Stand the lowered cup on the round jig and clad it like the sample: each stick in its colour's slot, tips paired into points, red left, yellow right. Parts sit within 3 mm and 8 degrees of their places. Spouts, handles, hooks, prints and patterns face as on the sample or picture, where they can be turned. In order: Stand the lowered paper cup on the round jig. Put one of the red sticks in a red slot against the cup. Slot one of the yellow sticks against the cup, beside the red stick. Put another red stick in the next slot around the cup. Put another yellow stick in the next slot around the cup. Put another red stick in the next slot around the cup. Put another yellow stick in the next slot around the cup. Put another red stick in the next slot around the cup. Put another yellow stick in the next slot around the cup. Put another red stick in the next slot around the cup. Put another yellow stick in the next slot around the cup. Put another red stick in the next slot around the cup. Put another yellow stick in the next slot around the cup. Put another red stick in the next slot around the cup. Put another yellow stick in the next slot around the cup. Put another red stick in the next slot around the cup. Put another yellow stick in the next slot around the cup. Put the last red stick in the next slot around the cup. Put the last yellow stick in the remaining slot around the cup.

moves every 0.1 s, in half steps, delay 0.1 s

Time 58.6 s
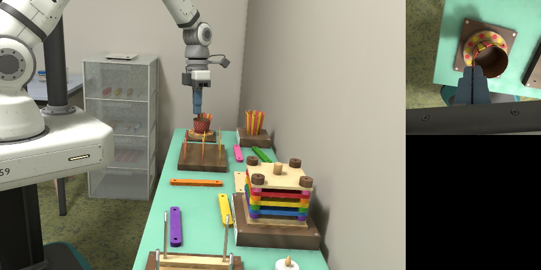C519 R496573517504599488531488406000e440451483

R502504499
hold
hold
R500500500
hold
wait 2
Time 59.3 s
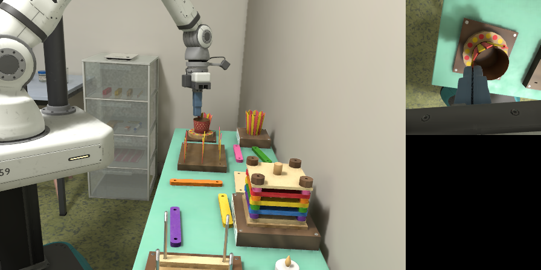C519 R496574517504599488531488406000e440451483

R500500500500500500515
hold
hold
hold
hold
hold
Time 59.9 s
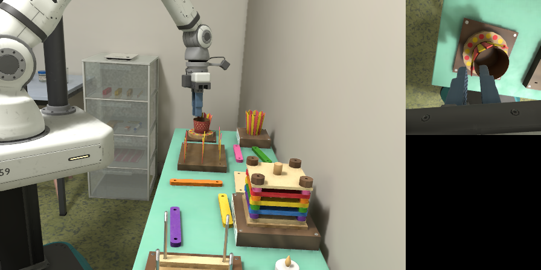C519 R496574517504599488531488406016e440451483

R500490500
R500470500500498500500
R502458486501486502500
R505468445502458506500
R509484401503430510500
R513492373507410512500
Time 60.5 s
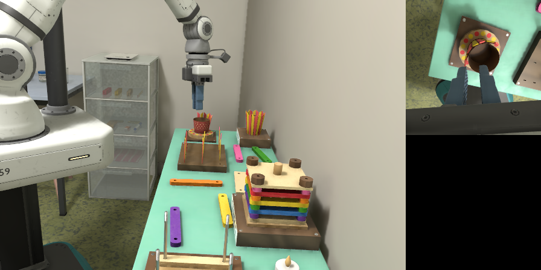C519 R496567513504599489543489410016e438447479

R513494363509402511500
R514494362507400509500
R513498368505406506500
R513506383505418503500
R509520407505436503500
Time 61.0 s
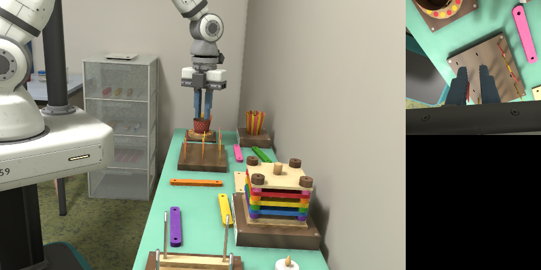C519 R499566480501600498595498468016e437441460

R504538446501464502500
R501546482
R500532500
R500512500500500500500
hold
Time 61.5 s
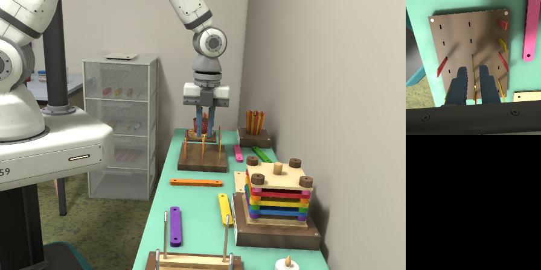C519 R500574468500600500600500497016e443443455

hold
R501500502500500500485
hold
hold
hold
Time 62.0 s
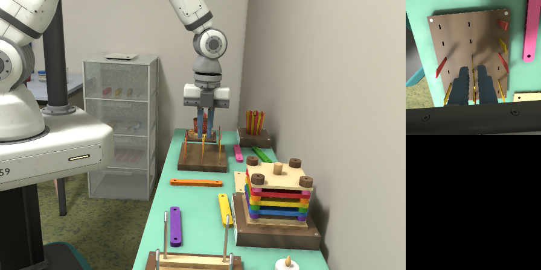C519 R501574467500600500600500497007e443443455

R500498500
R500480500
R500454500
R496436518499506498500
R489436544499512498500
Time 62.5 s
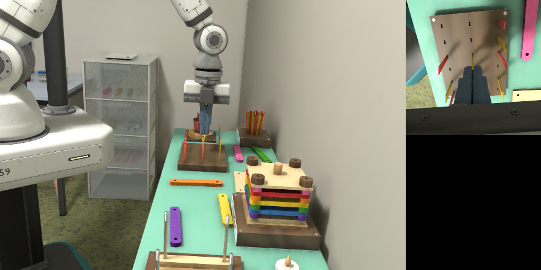C519 R501570467500600500600500497000e440442454

R480448579498524497500
R473460605496538495500
R470470620496546495500
R468474624496550495500
R468474624496550495500
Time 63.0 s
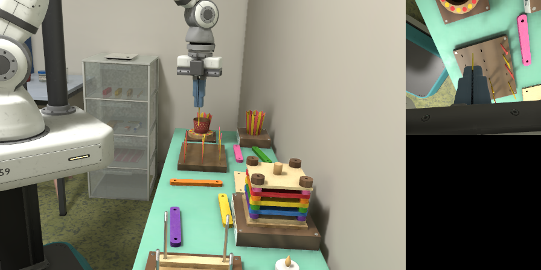C519 R496558488503600497596497473000e430438461

R468474624497550492500
R471484616497550492500
R480500604498550491500
R498534565499546493500
R516570518501538494500
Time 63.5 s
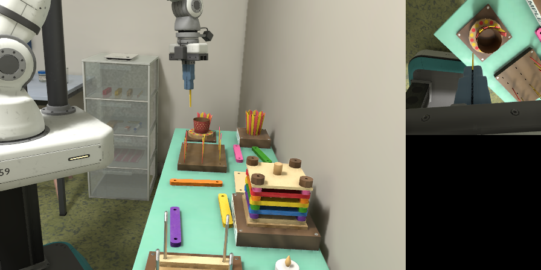C519 R489553517506599492576490436000e427440474

R526582482500526497500
R526570472500512497500
R517540479
R507518489
hold
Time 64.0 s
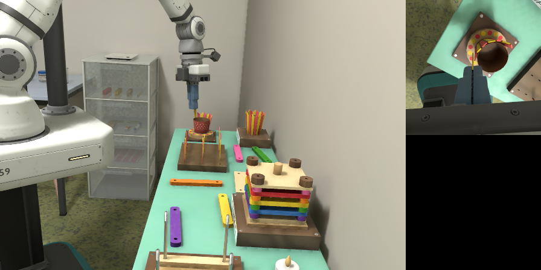C519 R493569517508599490562487422000e436447480

hold
hold
R500502497
R500506497
R502512496
R500516497
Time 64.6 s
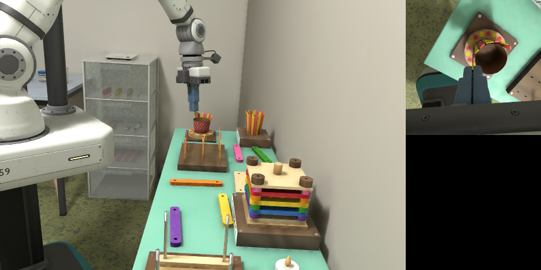C519 R493570516508599490562487422000e436447480

R502518499
R502518499
R502512499
hold
hold
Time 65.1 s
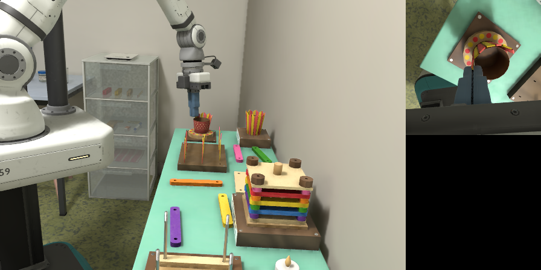C519 R494574516508599490562487422000e438449482

R500500500501500502515
hold
hold
hold
R500500500
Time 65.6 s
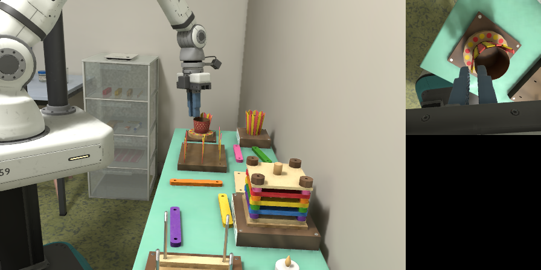C519 R494574516508599490562488422015e438449481

hold
R500494500
R499470498
R501444492500494500500
R512440457501476504500
R530456418502456509500
